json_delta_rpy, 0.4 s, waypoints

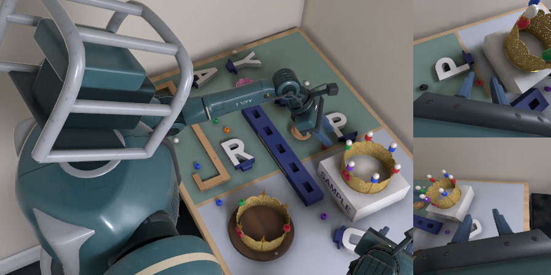R 559 -219 140, 73 35 -59, 43 -91 -1, 47. L 629 125 60, 48 -39 -78, -63 -77 -1, 36. Base. Camera -2 -488 1145, 25 55 -80, 90 -43 -1

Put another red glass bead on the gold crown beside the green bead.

{"right": {"position": {"x": -0.1, "y": -0.2, "z": -0.3}}, "left": {"position": {"x": 0.6, "y": 1.3, "z": -43.3}, "rotation": {"roll": 0.1, "pitch": -0.2, "yaw": 0.0}}}
